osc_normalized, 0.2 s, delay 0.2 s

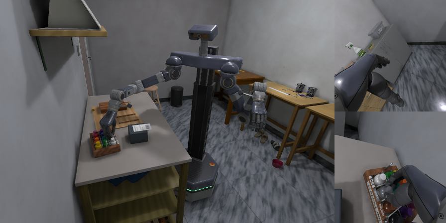R 692 -318 77, 2 1 -100, 100 9 2, 12, tips 15 32 124, 23 58 125, 5 60 125, -11 42 56, -22 42 51. L 341 419 172, 20 4 -98, -96 -17 -20, 96, tips 15 12 123, 21 -106 124, 4 -106 125, -13 -107 122, -28 -104 102. Base. Camera 1359 373 680, -81 -39 -44, -45 89 3

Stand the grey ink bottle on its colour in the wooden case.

[0.000, 0.000, 0.000, 0.000, 0.000, 0.000, 1.00, 0.000, 0.000, 0.000, 0.000, 0.000, 0.000, 0.000, 0.000, 0.000, 0.000, 0.000, 0.000, 0.000, 0.000, 0.000, 0.000, 0.000, 0.000, 0.000, 0.000, 0.000, -1.00, 0.000, 0.000, 0.000, 0.000, 0.000, 0.000, 0.000, 0.000, 0.000, 0.000, 0.000, 0.000, 0.000, 0.000, 0.000, 0.000, 0.000, 0.000]
